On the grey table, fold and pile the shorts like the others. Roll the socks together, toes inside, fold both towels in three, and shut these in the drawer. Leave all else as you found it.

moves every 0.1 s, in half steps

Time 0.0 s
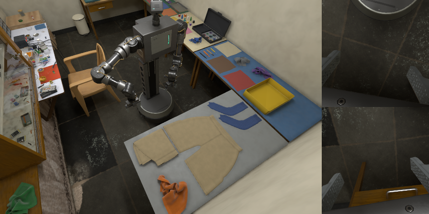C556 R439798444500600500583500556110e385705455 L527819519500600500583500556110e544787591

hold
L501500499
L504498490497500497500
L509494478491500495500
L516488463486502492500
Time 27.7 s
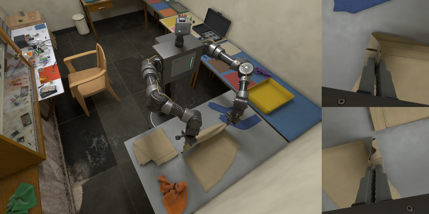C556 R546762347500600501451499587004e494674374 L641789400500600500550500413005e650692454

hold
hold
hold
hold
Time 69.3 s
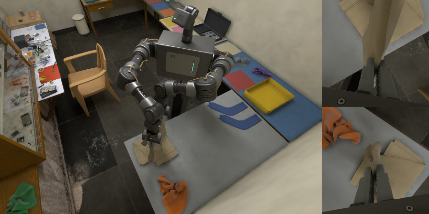C556 R485737331493597475403500526006e453650393 L499737382498600492403500526006e553643370

hold
hold
hold
hold
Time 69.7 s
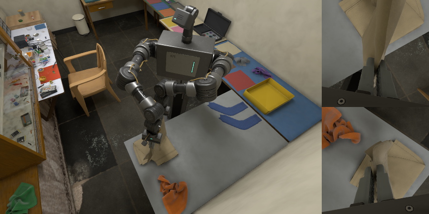C556 R485737331493597475403500526006e453650393 L499737381498600492403500526006e553643370

R499498501500500500500
hold
hold
hold
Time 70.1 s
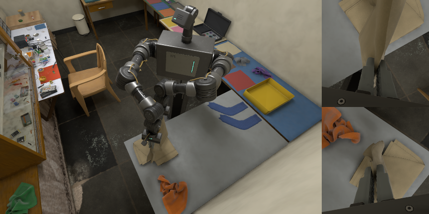C556 R485737331493597475403500526006e453650393 L499737382498600492403500526006e553643370

R503500500
hold
hold
hold
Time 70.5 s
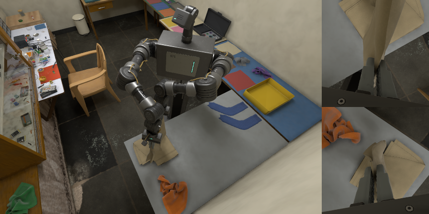C556 R485737331493597475403500526006e454650393 L499737381498600492403500526006e553643370

hold
hold
hold
hold
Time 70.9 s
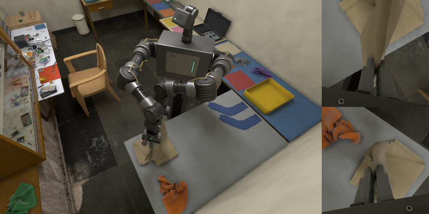C556 R485737331493597475403500526006e454650393 L499737381498600492403500526006e553643370

hold
hold
hold
hold
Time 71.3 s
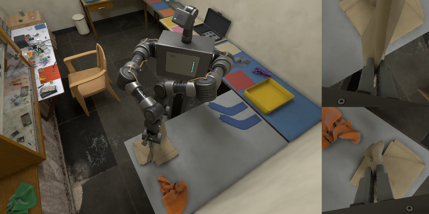C556 R485737331493597475403500526006e454650393 L499737381498600492403500526006e553643370

hold
hold
hold
hold
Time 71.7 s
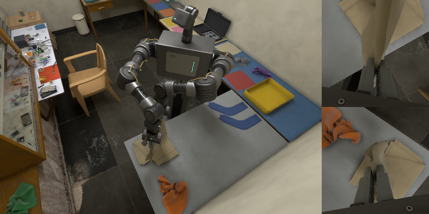C556 R485737331493597475403500526006e454650393 L499737381498600492403500526006e553643370

hold
hold
hold
hold
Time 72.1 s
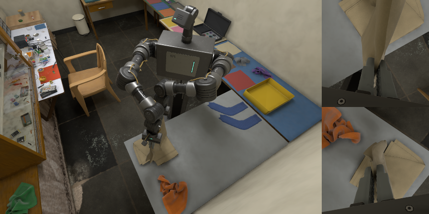C556 R485737331493597475403500526006e454650393 L499737381498600492403500526006e553643370

hold
hold
R498500496499506499500 L508500494500504500500
R497502492497510497500 L515502487499510499500
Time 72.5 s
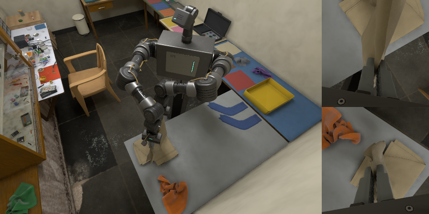C556 R485737330494597475404501528006e454650393 L500737381498600492404500527006e554643369

R498506484494516497500 L525506477497516497500
R497508480494520497500 L530508468497520497500
R498508479494522497500 L533508465497522497500
R497508480493522496500 L533508465497522497500
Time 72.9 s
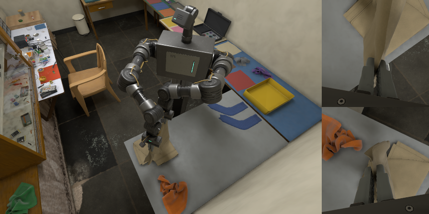C556 R484739326492596473409504540006e455652392 L506739374499599490408503540006e559643367

R498508482493522496500 L533508465496522499500
R495508482493522496500 L531506464496522499500
R498508482494520495500 L531506461497522497500
R498508482494520495500 L531508461497522497500
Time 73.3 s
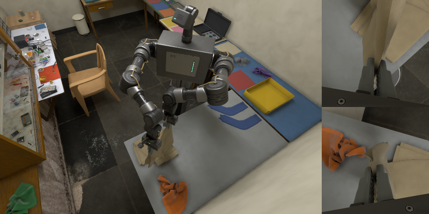C556 R484741323491595470416509553006e457656391 L512740367498599488416505553006e565643364

R499506483493522493500 L531508461497522497500
R501508484493522493500 L531508461497522497500
R500508486494522495500 L530506459497520497500
R500508486494522495500 L530508459496522496500
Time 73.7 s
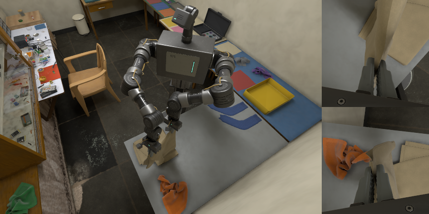C556 R484742319491594467425515565006e458659391 L518742359498599486424508565006e571643361

R501506484496522493500 L530508459497522494500
R501508484496522493500 L528508458498522496500
R501508487496520493500 L526506458498522496500e521494495
R501508487496520493500 L527508457497522497500
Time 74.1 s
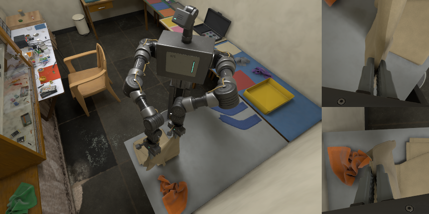C556 R484744317490594466435520573006e460662390 L523744351499599486434510575006e576643360

R502508489494522492500 L527506457496520496500
R502508489494522492500 L526506458497520497500
R501506490496518493500 L520506467498518496500
R501502493497512497500 L516504474498514496500
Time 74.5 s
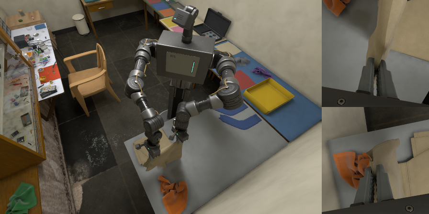C556 R484746314491593465448525581006e462665390 L529746342500599484446513583006e580643359

R503502497499506499500
L504498496
hold
R499498501
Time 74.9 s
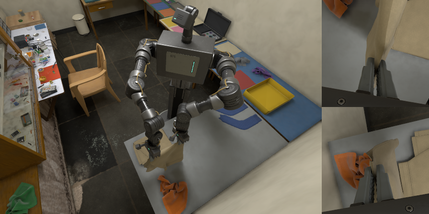C556 R485746314490593465449526582006e463665390 L530746341500599484448514584006e580643359

hold
hold
hold
hold
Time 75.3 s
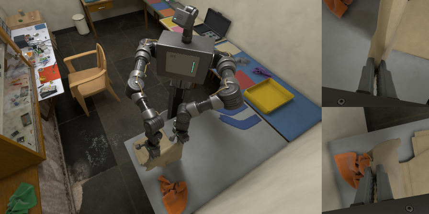C556 R484746314490593465449526582006e463665390 L530746341500599484448514584006e580643359

hold
hold
hold
hold
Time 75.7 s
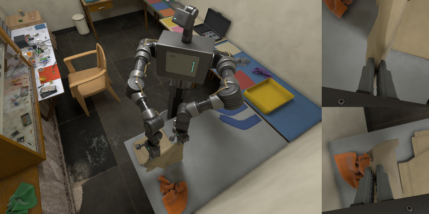C556 R484746314490593465449526582006e463665390 L530746341500599483448514584006e580643359

hold
hold
hold
hold
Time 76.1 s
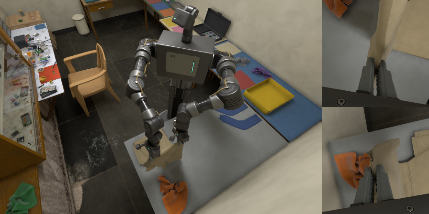C556 R484746314490593465449526582006e463665390 L529746341500599483448514584006e580643359

hold
hold
hold
hold
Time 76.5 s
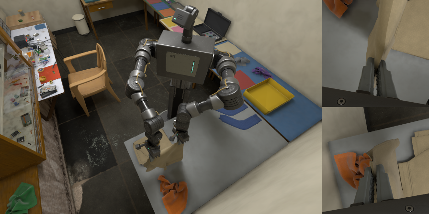C556 R484746314490593465449526582006e463665390 L530746341500599483448514584006e580643359

hold
hold
hold
hold
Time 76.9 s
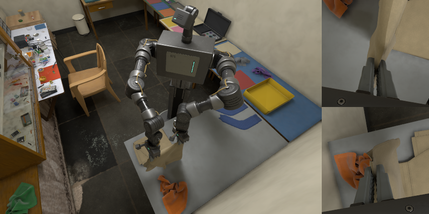C556 R484746314490593465449526582006e463665390 L529746341500599483448514584006e580643359

hold
hold
hold
hold
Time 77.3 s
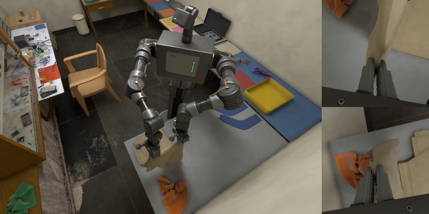C556 R484746314490593465449526582006e463665390 L530746341500599483448514584006e580643359

R503506497 L503508497
R505516491 L505516491
R505528491 L507528493
R504534496 L504532496
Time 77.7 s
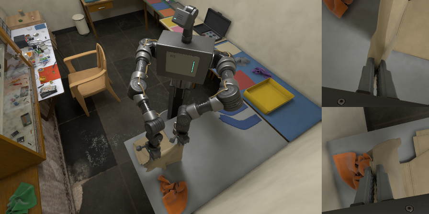C556 R485750312490593465449526582006e465668389 L530750340500599484448514584006e580646358

R497534509497502500500 L496536510
R488534522496502499500 L488534522
R481530529 L483530530
R481530529497500497500 L483530530
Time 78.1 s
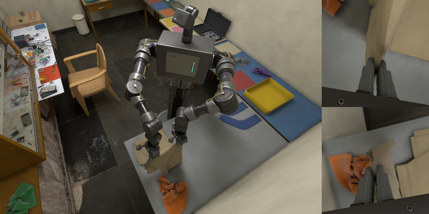C556 R484756316491593463449527582006e460672390 L529756343500599484448514584006e578651358

R482530527 L482528527
R485530527499500499500 L485530527501500501500
R487528526 L485528527
R485528527499500499500 L484528529
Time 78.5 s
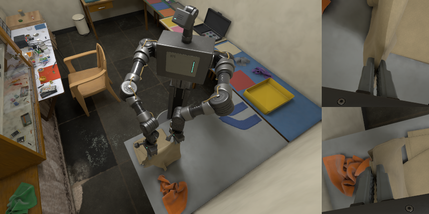C556 R480763321492592462449529581006e452675392 L525763349500599484447513584006e574656358

R481528529 L483528530501502501500
R481528529496500499500e464510512 L483528530
R483528530 L483528530e478522506
R483530530 L485528527e472516509
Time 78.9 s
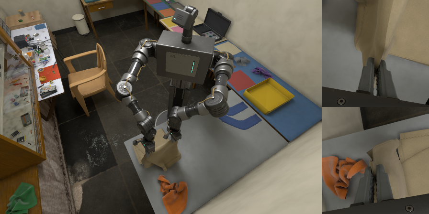C556 R476769327492592460449531581006e445677395 L521769355499599485448513584006e570661359

R485528527499502499500 L485528527e476522508
R484530529 L484530529e480528506
R484528526499500499500 L482530527501500501500e486536506
R482530527499500499500 L485530527e490544505
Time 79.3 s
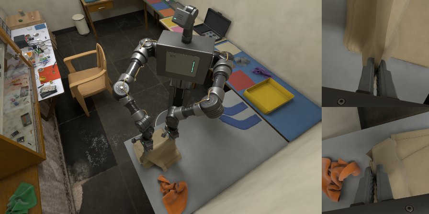C556 R473774332493591460450531581006e439681397 L518774359499599485448512584006e565667360

R485530527497500497500 L485528527e489540506
R485530527 L485528527
R484530526 L485530527
R484530529499500499500 L485530527
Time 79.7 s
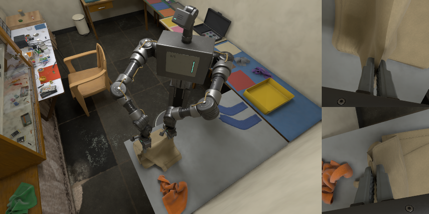C556 R470781338494591459450533580006e434685400 L515781366499599485448512584006e562674362

R482530527496500499500 L485530527
R484530529 L484530529501500501500
R485530527 L484530529
R485528527497500497500 L485528527e488538513
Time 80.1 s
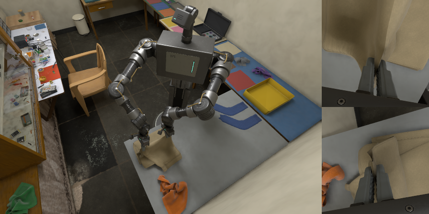C556 R466787344495590457450535579006e429689404 L511787371498599486447511584006e558680365

R484530526 L485528527e493546513
R482530527497502497500 L485528527501502501500
R484528526496502499500 L482528527
R482528527496500499500 L482528527
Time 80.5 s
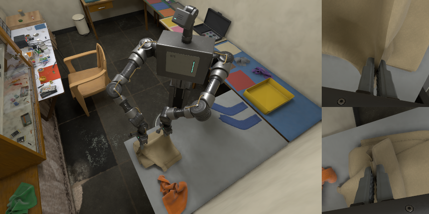C556 R463793348495589455451537579006e424693408 L508793376497599487448510585006e556688367

R484528529 L483528530e485536519
R481528529497500497500 L484528529501500501500e491542519
R484528529497500497500 L484528529503500500500e494540519
R484526526496500499500 L485526527
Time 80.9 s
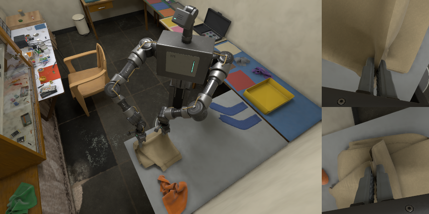C556 R460798354497589454451539578006e420696413 L505798381497599487447509585006e554695371

R487522523 L487522523
R489518517499500499500 L489516517e496522513
R495508509 L495510511
hold
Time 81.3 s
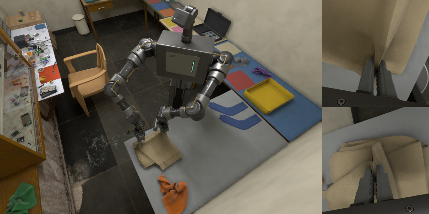C556 R457802357498588453451540577006e417699416 L503802385498599488447509585006e552700374

hold
hold
hold
hold
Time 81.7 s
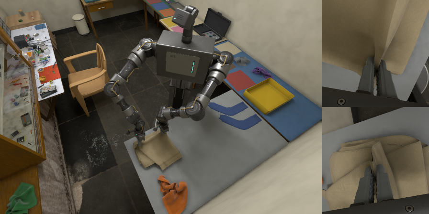C556 R458802357497588453451540578006e417699416 L503802385497599488447509585006e552700374

hold
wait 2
R499502504499502499500 L497502503
R496508507496502499500 L496506507
R493514513496500499500 L492512514
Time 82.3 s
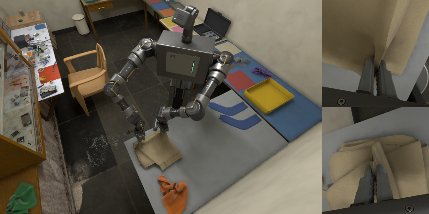C556 R457803358498588452452541577006e417699417 L502803385497599488447509585006e551700375

R489516517496500499500 L491514519e496522513
R488514519496500496500 L489516517e499528516
R491514519496500496500 L489514517e499526516
R491514519494500497500 L489514520
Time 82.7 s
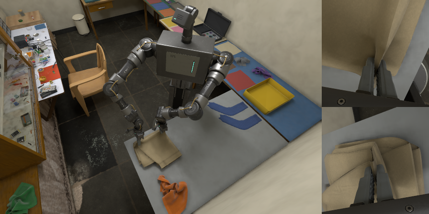C556 R455805361499586450453544576006e414701420 L501806388498599488447509585006e550705378

R489514520494500497500 L489514520
R488512519494500497500 L489512520
R486512520494500497500 L489510520
R489510517494500497500e484516529 L491510519
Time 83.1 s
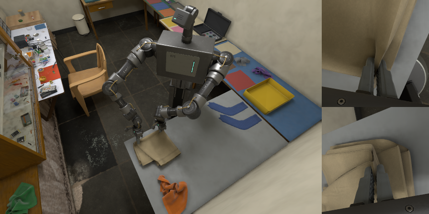C556 R453809365501584446453548574006e411704425 L498808392498599488447509585006e548708381

R492506514e484516529 L492506514e499514510
L495504509
R499502504499500499500
hold
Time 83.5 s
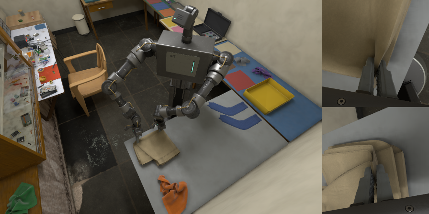C556 R452809367502583444454550573006e409706428 L497809394498599487447510585006e547709383

hold
hold
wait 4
R499496499501500501540 L499498501501500501540
R499492499 L499496501
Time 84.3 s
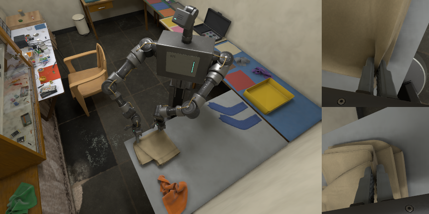C556 R452809367502583444454550573006e409706428 L497809394498599487447510584006e547709383

R500488500 L500494500
R500488500 L501492501
R499488504 L500488503
R496486507 L496488507
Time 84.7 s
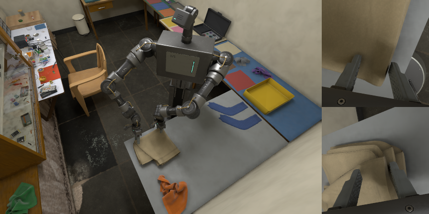C556 R452807367502583445454550573046e408704429 L497807394497599488447509585046e548708382

R493486510 L495488509
R493488510 L495488509
R493488513 L495486506
R495484511 L496484507
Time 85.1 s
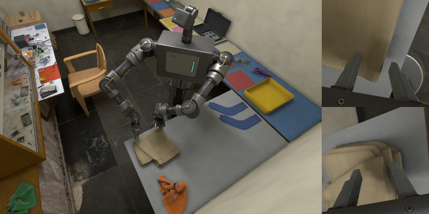C556 R450804369502583445454550573046e405702431 L496805396497599488447509585046e547707382

R496472513 L502472507
R498458514 L507458507
R498442520 L511442505
R499430527e469454518 L514430508e499450475
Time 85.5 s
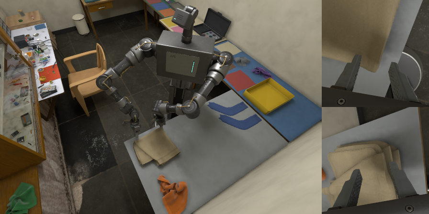C556 R449797372502583445454550573046e401697433 L497797397497599488447509585046e547703379

R498424528e469448518 L516424509e492426473
R498424528e474450519 L517426508e487414476
R499430527e478456518 L514430508e490422482
R501440523e482460513 L513440510e487426488
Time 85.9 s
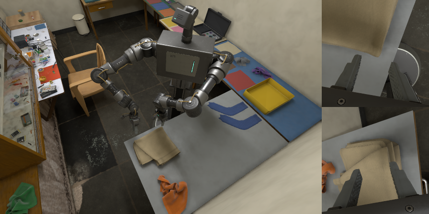C556 R449781378502583444454550573046e395687437 L500782399497599488447509585046e545688375

R500464514 L509462505e490446493
R500486506 Le497478497
hold
hold
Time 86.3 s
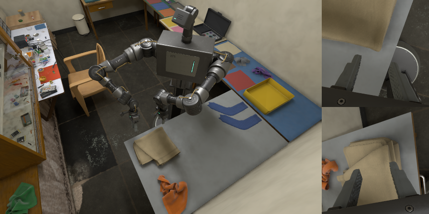C556 R449776380502583444454550573046e394684438 L501777400497599488447509585046e544682374

R501502499
B500500502
B500500507
B500500514
